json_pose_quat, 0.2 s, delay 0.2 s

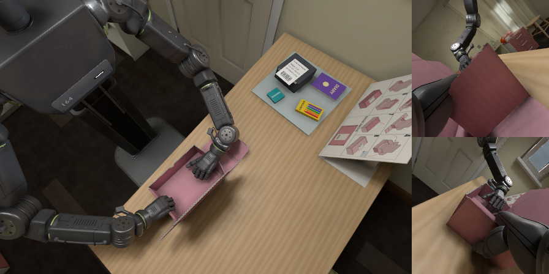R 447 -107 799, 3 16 -99, 8 98 16, 5, tips 13 30 104, 17 47 104, 3 48 104, -11 49 101, -24 51 92. L 463 70 784, 6 -41 -91, 5 91 -41, 0, tips 56 -75 72, 19 -50 97, 4 -48 98, -10 -48 99, -25 -44 85. Base. Camera 656 -3 1669, -30 21 -93, 73 67 -8
{"right": {"position": [0.447, -0.107, 0.799], "rotation": [0.011, 0.040, 0.996, 0.080], "gripper": 0.005, "thumb": [0.013, 0.030, 0.104], "index": [0.017, 0.047, 0.104], "middle": [0.003, 0.048, 0.104], "ring": [-0.011, 0.049, 0.101], "little": [-0.024, 0.051, 0.092]}, "left": {"position": [0.463, 0.070, 0.784], "rotation": [0.034, 0.019, 0.977, -0.211], "gripper": 0.000, "thumb": [0.056, -0.075, 0.072], "index": [0.019, -0.050, 0.097], "middle": [0.004, -0.048, 0.098], "ring": [-0.010, -0.048, 0.099], "little": [-0.025, -0.044, 0.085]}, "base": [0.000, 0.000, 0.000]}

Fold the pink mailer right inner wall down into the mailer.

{"right": {"position": [0.448, -0.106, 0.799], "rotation": [0.002, 0.046, 0.995, 0.090], "gripper": 0.000, "thumb": [0.015, 0.047, 0.098], "index": [0.018, 0.044, 0.103], "middle": [0.004, 0.045, 0.103], "ring": [-0.010, 0.048, 0.100], "little": [-0.023, 0.050, 0.092]}, "left": {"position": [0.463, 0.070, 0.774], "rotation": [0.029, 0.019, 0.977, -0.208], "index": [0.019, -0.050, 0.098], "middle": [0.004, -0.052, 0.104], "ring": [-0.010, -0.047, 0.098], "little": [-0.026, -0.044, 0.085]}}
